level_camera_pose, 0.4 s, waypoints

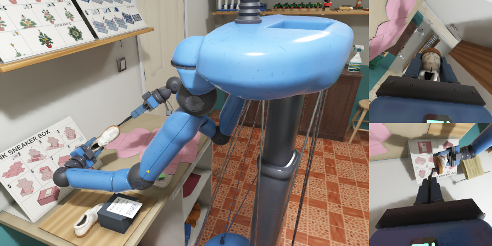R -240 487 1048, -83 55 -11, 3 -15 -99, 9. L -418 605 988, 27 -4 96, -51 -85 11, 45. Base. Camera 807, -1 46 89, 100 3 0
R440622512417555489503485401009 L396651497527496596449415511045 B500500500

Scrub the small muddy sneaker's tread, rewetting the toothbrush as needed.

R421634512417554484508482402000 L396651497527496596449415511035
